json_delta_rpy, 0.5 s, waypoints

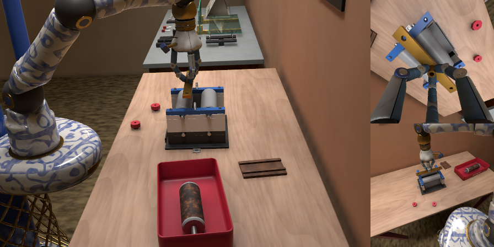R 445 287 188, 0 0 -100, -64 77 0, 10, tips 0 -14 146, 11 6 146, -11 7 146. Base. Camera 934 -811 627, -38 81 -44, 92 39 -6

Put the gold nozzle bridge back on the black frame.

{"arm": {"position": {"x": 19.3, "y": 4.3, "z": -5.9}, "rotation": {"roll": 0.0, "pitch": -0.5, "yaw": 0.0}, "grip": 0.00, "thumb": {"thumb_x": 0.0, "thumb_y": 15.7, "thumb_z": -8.4}, "index": {"index_x": -17.2, "index_y": -11.7, "index_z": -11.1}, "middle": {"middle_x": 17.1, "middle_y": -11.8, "middle_z": -12.0}}}
